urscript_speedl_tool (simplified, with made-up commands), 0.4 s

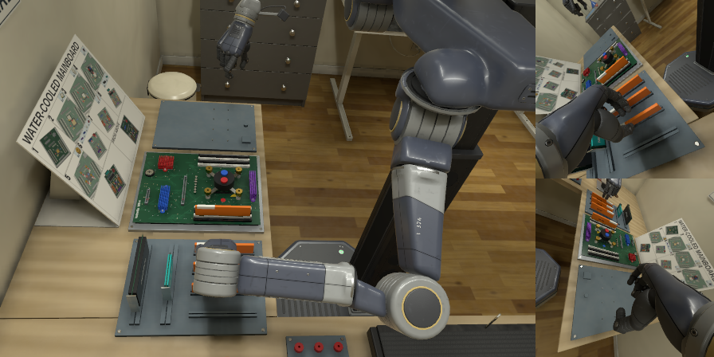R -21 663 1051, 0 100 0, -45 0 -90, 32, tips 15 15 109, 16 80 109, 6 44 74, -10 40 66, -21 39 60. L -10 761 444, 0 100 -2, 6 -2 -100, 20, tips 15 -29 124, 24 -65 125, 7 -64 125, -10 -40 66, -22 -39 59. Base. Camera 825, 8 72 69, 99 -10 0

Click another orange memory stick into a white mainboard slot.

right: speedl(in_tool([0.000, 0.000, 0.000, 0.00, 0.00, 0.00]), a=5)
right: rq_move(170)
right: set_thumb([0.000, 0.000, 0.000])
right: set_index([0.000, 0.000, 0.000])
right: set_middle([0.000, 0.000, 0.000])
right: set_ring([0.000, 0.000, 0.000])
right: set_little([0.000, 0.000, 0.000])
left: speedl(in_tool([0.000, -0.001, 0.045, 0.00, 0.00, -0.02]), a=5)
left: rq_move(201)
left: set_thumb([0.000, 0.000, 0.000])
left: set_index([0.000, 0.000, 0.000])
left: set_middle([0.000, 0.000, 0.000])
left: set_ring([0.000, 0.000, 0.000])
left: set_little([0.000, 0.000, 0.000])
set_base([0.000, 0.000, 0.000])
